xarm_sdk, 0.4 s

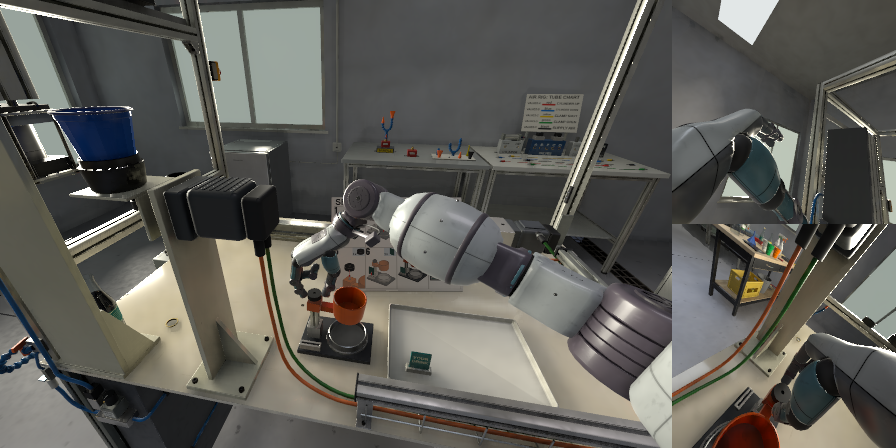R 734 158 156, -1 2 -100, -21 98 2, 19, tips 20 30 153, 23 83 154, 9 55 87. L 294 620 769, 93 27 -25, 0 -68 -73, 119, tips 21 14 152, 30 -130 154, 6 -130 154. Base. Head 10 27. Camera 230 16 600, 88 15 -45, 17 -98 0
right.set_servo_cartesian([734.4, 158.0, 155.7, 178.8, -0.3, -167.8])
right.set_gripper_position(133)
right.move_thumb(20.4, 30.5, 153.5)
right.move_index(23.1, 83.5, 154.4)
right.move_middle(8.8, 55.5, 87.0)
left.set_servo_cartesian([294.3, 619.7, 768.9, -109.2, -39.5, -61.5])
left.set_gripper_position(850)
left.move_thumb(21.4, 13.5, 151.9)
left.move_index(29.9, -129.6, 153.6)
left.move_middle(5.8, -130.1, 154.5)
base.move(0.0, 0.0, 0.0)
head.move(10.0, 27.0)

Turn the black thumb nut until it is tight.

right.set_servo_cartesian([734.0, 157.8, 156.0, 178.9, -0.3, -167.8])
right.set_gripper_position(68)
right.move_thumb(0.0, 38.4, 153.5)
right.move_index(43.9, 76.5, 154.4)
right.move_middle(8.8, 55.4, 86.2)
left.set_servo_cartesian([294.1, 619.6, 769.0, -109.2, -39.5, -61.5])
left.move_index(29.9, -129.5, 153.6)
base.move(-0.1, 0.2, 0.0)
